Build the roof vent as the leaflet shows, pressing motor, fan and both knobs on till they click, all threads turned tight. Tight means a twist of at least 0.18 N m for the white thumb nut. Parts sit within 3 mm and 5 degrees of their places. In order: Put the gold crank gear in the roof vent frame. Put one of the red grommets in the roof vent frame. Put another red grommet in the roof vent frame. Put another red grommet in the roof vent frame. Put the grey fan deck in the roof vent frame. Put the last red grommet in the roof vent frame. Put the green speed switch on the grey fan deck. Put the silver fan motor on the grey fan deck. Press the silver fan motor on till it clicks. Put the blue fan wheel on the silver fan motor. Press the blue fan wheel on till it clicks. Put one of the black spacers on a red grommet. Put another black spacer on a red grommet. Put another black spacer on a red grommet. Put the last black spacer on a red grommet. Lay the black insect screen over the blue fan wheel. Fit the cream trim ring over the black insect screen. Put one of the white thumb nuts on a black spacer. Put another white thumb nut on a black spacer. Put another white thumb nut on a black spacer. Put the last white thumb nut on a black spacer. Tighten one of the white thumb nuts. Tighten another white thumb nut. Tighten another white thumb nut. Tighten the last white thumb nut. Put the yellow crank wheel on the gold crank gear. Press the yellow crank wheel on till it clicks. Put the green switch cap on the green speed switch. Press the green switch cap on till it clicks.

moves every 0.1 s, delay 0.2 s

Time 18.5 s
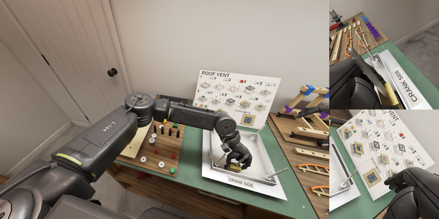C543 R633579313500600500482500598080t513490603i518589604m503590605r489590602l476588586e626544218 L568616292492596472403500526022t513484604i513437605m505462553r491464547l482465543e476564318

L498507499
L498507499t503481496
L499507499
L499507500
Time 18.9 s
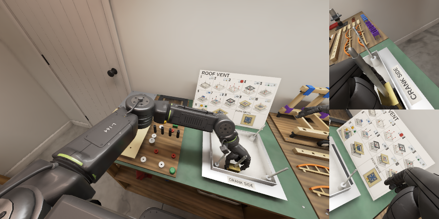C543 R633579313500600500482500598080t513490603i518589604m503590605r489590602l476588586e625544218 L568619292492596472403500526022t513484604i513437605m505462553r491464547l482465543e476566318

L499507499
L499507499
L498506499
hold
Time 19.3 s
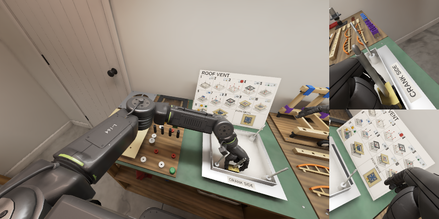C543 R633579313500600500482500598080t513490603i518589604m503590605r489590602l476588586e625544218 L568621292493596472403500526022t514484604i513437605m505462553r491464547l482465543e476567318

hold
hold
hold
Lt501491498i501510498
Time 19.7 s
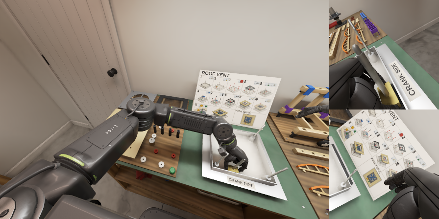C543 R633579313500600500482500598080t513490603i518589604m503590605r489590602l476588586e625544218 L568623292493596472403500526022t514484604i513437605m505462553r491464547l482465543e476568318

L499498500t501500500i500501500
Lt500501500i500499500
L499497499t500502500i500499500
L499497499t500502500i500499500
L499495499t500503500i500498500
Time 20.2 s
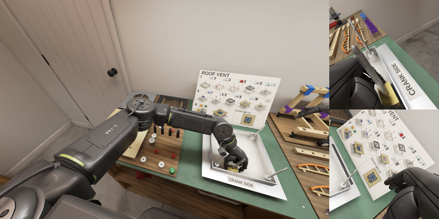C543 R633579313500600500482500598080t513490603i518589604m503590605r489590602l476588586e625544218 L568623292492596472403500526024t514485605i513435606m505462553r491464547l482465543e476568318

L498486499t499505500i500495500m500501504r500500502l500501503
L498474499i500496500m500500505r500501503
L499456499i500498500m500500505r500502506l501502505
L499441499m500500505r500500504l500500503
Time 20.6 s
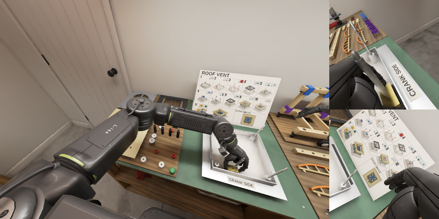C543 R633579313500600500482500598080t513490603i518589604m503590605r489590602l476588586e625544218 L568620292492596472403500526029t514489605i513431606m505463555r491464548l482466544e476566318

L497428500m500501504r500500502l500500503
Re500499501 L490425501m500501504r500500502e493461504
L471438507499500501500r500500502e474469509
L450458512498500501500l501500501e454481513
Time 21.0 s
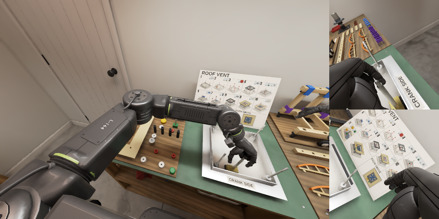C543 R633579313500600500482500598080t513490603i518589604m503590605r489590602l476588586e626544218 L568606292493596472403500525032t513491605i513430605m505463560r491465552l481466548e475560319

L432480519497500501500r500500502e438493514
L422495522
L418503523497501501500
L417507522497501501500l500501501
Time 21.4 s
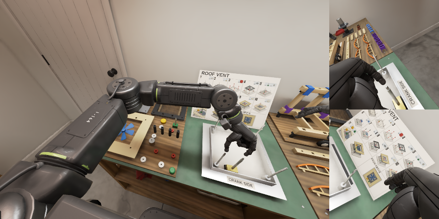C543 R633578313500600500482500598080t513490603i518589604m503590605r489590602l476588586e625544218 L554589297492595471403500525031t513491605i513430605m505464562r491466555l482467549e458551324

L417509522497501501500e423513494
L418512522497501502500e424514488
Re500496502 L424524520497501502500e433516483
L434539517497501502500e446521483
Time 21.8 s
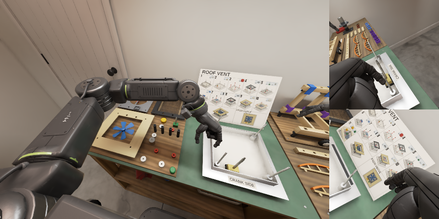C543 R633577313500600500482500598080t513490603i518589604m503590605r489590602l476588586e626543218 L532589303492595469403500525031t513491605i513430605m505464562r491466555l482467550e439553324

L454555512
L473561507
L487557503
L494545500
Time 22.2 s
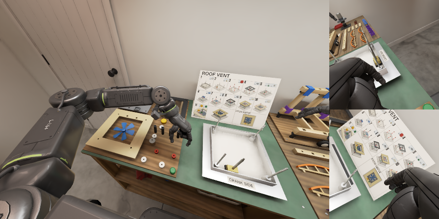C543 R634579313500600500482500598080t513490603i518589604m503590605r489590602l476588586e626544218 L511603309491594466403500526031t513491605i513430605m505464562r491466555l482468550e420563318

L497529499
hold
hold
hold
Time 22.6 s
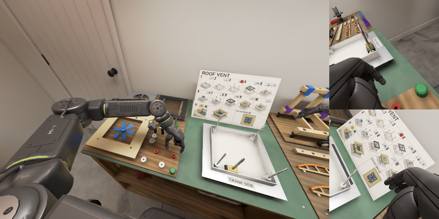C543 R634579313500600500482500598080t513490603i518589604m503590605r489590602l476588586e626544218 L509616310490593465404500526031t513491605i513430605m505464562r491466555l482468550e419568317

hold
hold
L500506499t500495500i500505500
L500514499500500499500i500510500
L501523499i500507500e503510499
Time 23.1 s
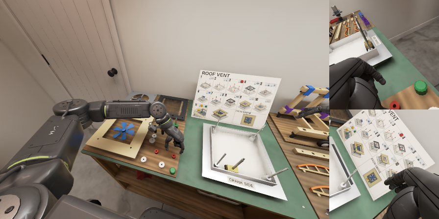C543 R634579313500600500482500598080t513490603i518589604m503590605r489590602l476588586e626544218 L508617310490593466404499526031t513491605i513430606m505464562r491466555l482468550e419569317

L500528499t499496500i500506500e504511499
L500527499t499496500
L500523499t500496500
L499515499t500499500i500502500
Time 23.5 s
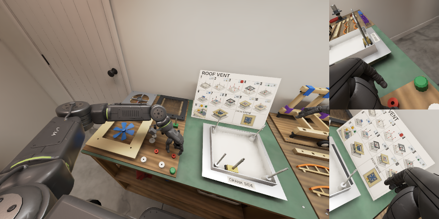C543 R634579313500600500482500598080t513490603i518589604m503590605r489590602l476588586e626544218 L509623310491593465404500526022t513486605i513438606m505464562r491466555l482468550e420571317

Lt501494499i501507499m500500499r500500499l500500499
Lt500498500i500501500m500499500r500501500l501500500
Li500499500
Lm500500501
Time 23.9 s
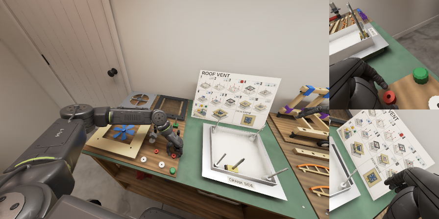C543 R634579313500600500482500598080t513490603i518589604m503590605r489590602l476588586e626544218 L509629310491593465404500526017t513482604i513442606m505464562r491466555l482468550e421574316

hold
L499500499t500497500i500503500
Lt500494500i500505500
L499501500i500505500
L499501500t500495500i500506500
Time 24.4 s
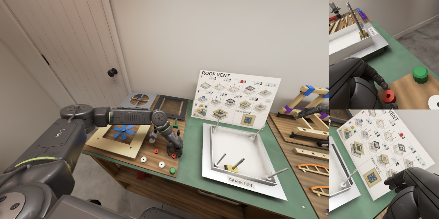C543 R634579313500600500482500598080t513490603i518589604m503590605r489590602l476588586e626544218 L509629310491593465404500526014t513480605i513442606m505464563r492467556l483468550e421574316

L499501500t500496500i500506500
L498501499t500498499i500503499
L498502499t500493498i501507498m500500498r500499499l500499499
L498502499501499500500t501489496i502510496m500500497r500500497l500500498
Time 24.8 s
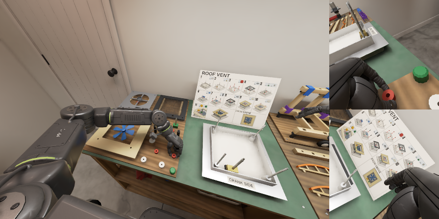C543 R634579313500600500482500598080t513490603i518589604m503590605r489590602l476588586e626544218 L509630310491593465404500526008t513476605i513447606m505464563r492467556l483468550e421574316

L499501499
Lt500488497i501511496m500500497r500500498l501500498
L499500500500500500500t500488497i501512497m500500497r500500498l501500498
L499500500500501500500t500491498i501509498r500500498
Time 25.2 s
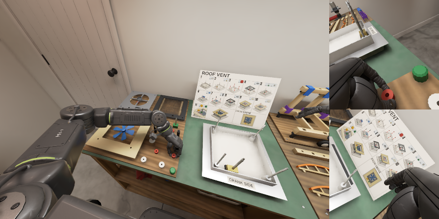C543 R634579313500600500482500598080t513490603i518589604m503590605r489590602l476588586e626544218 L509630310491594466403500526006t513474604i514448605m505463560r492466553l482467548e420574316

L499498499t500496499i500503499m500500497r500500498l500500498
L499492499500501500500t500506502i499495502m500500505r500500504l500500503
L499491499t499502502i499498502
Lt500501502
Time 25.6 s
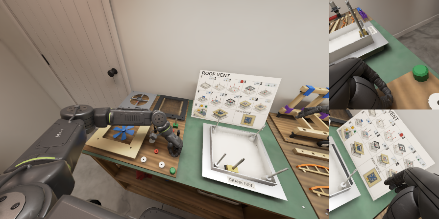C543 R634579313500600500482500598080t513490603i518589604m503590605r489590602l476588586e626544218 L509630310491594466403500526000t513466602i514456603m505463557r492467551l483467546e421574316

Lt500498501i500502501
Lt500496500i500504500
Lt500495500i501504500
L499501499t500496499i501504499
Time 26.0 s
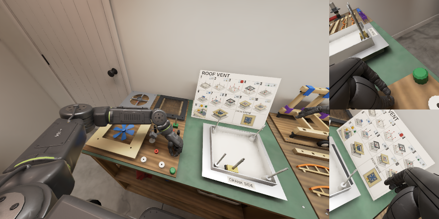C543 R634579313500600500482500598080t513490603i518589604m503590605r489590602l476588586e626544218 L509628310490594466404500527000t513468605i514454606m505463562r492466556l482467550e420574317

L499503499t501491497i502509497m500500498r500500498l500500499
L499504499t501488496i502513495m500500497l500500498
L499504499t500495498i500506498r500500497
L499504500i500505498m500500497l500500498
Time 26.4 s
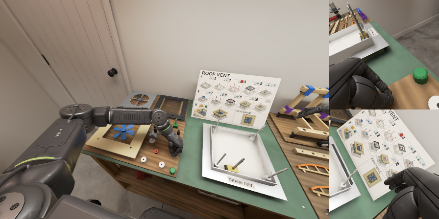C543 R634579313500600500482500598080t513490603i518589604m503590605r489590602l476588586e626544218 L509628310490594466404500527000t513465604i514456606m505463562r492466555l482467550e421574317

Lm500500497r500500498l500500498
L499503500t501496498i501504498r500499498l500499498
hold
L499502499i501504499
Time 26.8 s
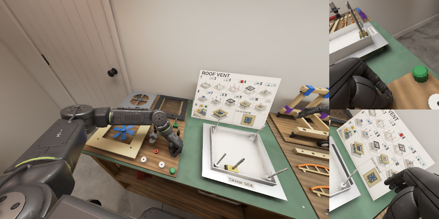C543 R634579313500600500482500598080t513490603i518589604m503590605r489590602l476588586e626544218 L509630310490593466404500527000t512465604i514457605m505463558r492467552l482467547e421575316

L498502499
hold
L499499499t501493498i501507497
Lt501489496i502512495m500500499r500499499
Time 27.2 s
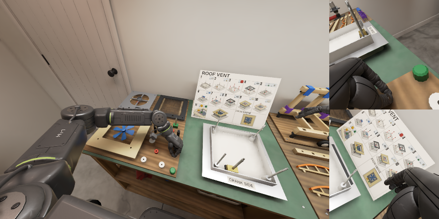C543 R634579313500600500482500598080t513490603i518589604m503590605r489590602l476588586e626544218 L509630310491594466404500526000t512465604i514456606m505463557r492466551l482466546e421575316

Lt501488496i502512495m500500498r500499498l500499498
hold
Li500512495m500500498r500500498
Lm500499498r500499498l500499499
Lt502491496i500511495r500500499l500500499
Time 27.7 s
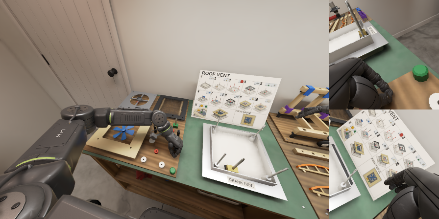C543 R634579313500600500482500598080t513490603i518589604m503590605r489590602l476588586e626544218 L509630310490594466404500527000t511463603i516457605m505463555r492465549l482465544e421575316

Lt502499499i501502499m500500502r500500501l500500501
L498496499t502512501i500489501m500500505r500503503l500501503
L499487500500499500500t501519501i499481501m500500505r500501504l500501504
L499479501500496500500m500500505
L500476505500488500500i499489500m500499503r500500503
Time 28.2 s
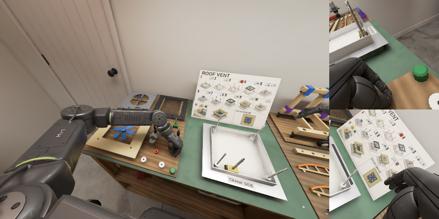C543 R634579313500600500482500598080t513490603i518589604m503590605r489590602l476588586e626544218 L509630310490594466404500527000t512466604i514455605m505463556r492465549l481465545e421575316

L500477508500481500500m500500502r500500504l501501503
L501478512500475500500t501501500m500500501
L501478513500471499500i500500499
L501478514500469499500m500501501
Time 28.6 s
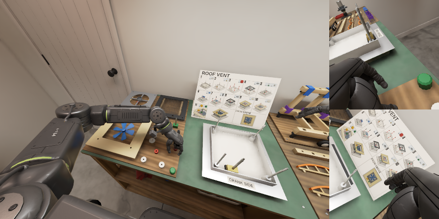C543 R634579313500600500482500598080t513490603i518589604m503590605r489590602l476588586e626544218 L509623312495594465401499514020t512483605i513438606m505462561r492466554l482467549e417571316

L501479513500469499500t500499500e484483495
L501481512499471499500i499501500e487483496
L501487511499475499500
L501500508499482499500
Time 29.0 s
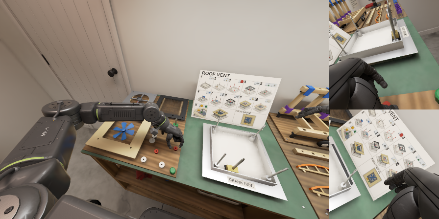C543 R634579313500600500482500598080t513490603i518589604m503590605r489590602l476588586e626544218 L511616316506594465402500482019t513483605i513438605m505463562r492466556l482467550e412566314

L500510504500489500500
L499511501
L499507500
hold
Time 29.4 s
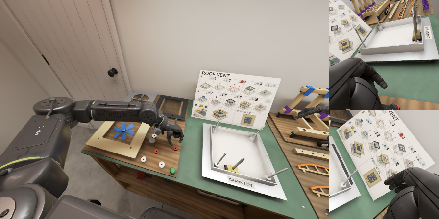C543 R634579313500600500482500598080t513490603i518589604m503590605r489590602l476588586e626544218 L511616319513593467407500463018t513482605i512439605m505464562r492466556l482467550e410565314

hold
hold
L499512500t500499500i500501500
L499524500t501496499i501504499
